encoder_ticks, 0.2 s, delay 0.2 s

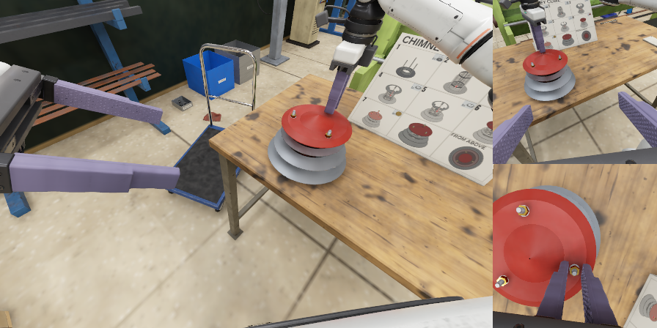R joints 93 35 -79 57 85 -103 156, 594 -309 157, 0 0 -100, 73 -68 0, 20. L joints 45 39 -6 135 -80 90 4, 349 79 298, 21 -83 -52, -95 -29 8, 128. Torso joints 368. Base. Camera 147 -10 474, 64 -8 -76, -13 -99 0
3110,2443,1152,2702,3016,880,3818,20,2560,2488,1983,3584,1137,3078,2099,128,368,0,0,2048

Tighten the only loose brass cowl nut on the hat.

3118,2447,1134,2701,3033,890,3431,20,2560,2488,1984,3584,1137,3078,2099,128,368,0,0,2048
